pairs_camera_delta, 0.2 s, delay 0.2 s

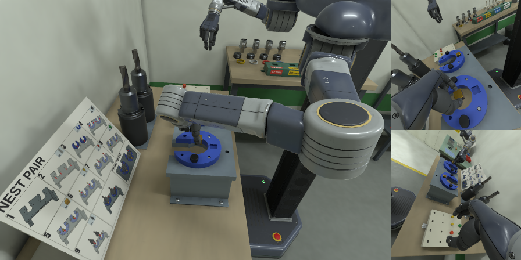R 77 -419 1078, -3 77 64, -39 58 -72, 52, tips 14 13 124, 23 80 125, 6 80 125, -10 40 66, -22 40 59. L 8 24 686, 21 75 63, 3 64 -77, 7, tips 15 -33 124, 15 -65 125, 6 -45 63, -10 -42 56, -22 -42 51. Base. Camera 656, 3 -77 -64

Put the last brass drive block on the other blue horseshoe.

R: position x=+0 y=+0 z=+0 grip=+1 thumb thumb_x=+0 thumb_y=+0 thumb_z=+0 index index_x=+0 index_y=+0 index_z=+0 ring ring_x=+0 ring_y=+0 ring_z=+0 little little_x=+0 little_y=+0 little_z=+0 | L: position x=+51 y=+5 z=+16 rotation rx=+0.1 ry=+3.2 rz=+2.3 grip=-7 thumb thumb_x=+4 thumb_y=-34 thumb_z=-17 index index_x=+6 index_y=+35 index_z=-17 middle middle_x=+0 middle_y=+0 middle_z=+0 ring ring_x=+0 ring_y=+0 ring_z=+0 little little_x=+0 little_y=+0 little_z=+0 | base forward=+0 left=+0 turn_left=+0.0
